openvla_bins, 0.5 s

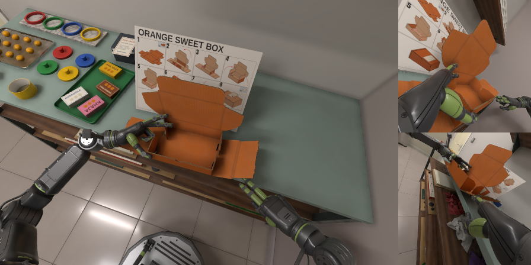R 190 248 604, -21 25 95, -54 -83 10, 61, tips 24 75 101, 27 144 97, 6 159 94, -10 37 59, -21 38 54. L -142 36 630, 87 50 -6, -50 83 -24, 96, tips 16 3 124, 27 -143 97, 3 -127 125, -10 -37 59, -21 -38 54. Base. Camera 1510, 6 -46 -89

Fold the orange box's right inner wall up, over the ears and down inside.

135 102 117 117 119 90 164 128 128 128 128 128 128 124 128 128 128 128 128 128 128 128 128 126 129 128 128 128 255 128 128 128 128 128 128 128 128 128 128 128 128 128 128 128 128 128 128
